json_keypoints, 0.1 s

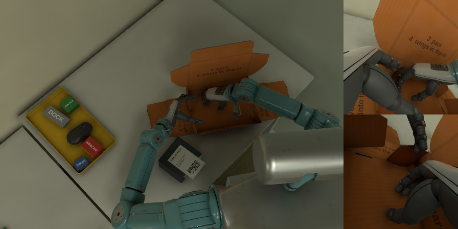R 539 57 777, 0 0 -100, 60 80 1, 37, tips 14 20 124, 21 70 125, 4 74 125. L 502 137 855, 1 -95 -31, -100 -4 8, 96, tips 15 12 123, 21 -101 126, 4 -105 126. Base. Camera -79 329 2180, 40 -7 -92, -18 -98 -1
{"right": {"points": [538.8, 56.1, 897.1, 522.2, 33.9, 777.0, 556.4, 79.3, 777.3], "thumb": [14.2, 20.1, 123.7], "index": [21.0, 70.3, 125.0], "middle": [4.0, 73.5, 124.8]}, "left": {"points": [500.9, 250.9, 892.5, 444.5, 134.7, 859.9, 560.1, 139.2, 850.4], "thumb": [15.4, 12.1, 123.0], "index": [20.9, -101.4, 125.6], "middle": [4.4, -104.7, 126.0]}, "base": [0.0, 0.0, 0.000]}

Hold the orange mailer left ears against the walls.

{"right": {"points": [538.4, 55.1, 886.5, 521.0, 31.8, 766.5, 556.0, 78.0, 766.5], "thumb": [15.2, 20.4, 124.0], "index": [21.1, 73.1, 125.3], "middle": [4.0, 73.4, 125.2]}, "left": {"points": [505.3, 252.1, 886.5, 454.3, 137.4, 850.1, 557.8, 138.7, 848.2], "thumb": [15.4, 2.1, 124.0], "index": [20.9, -93.4, 124.6], "middle": [4.4, -94.7, 125.0]}, "base": [0.1, 0.1, 0.000]}
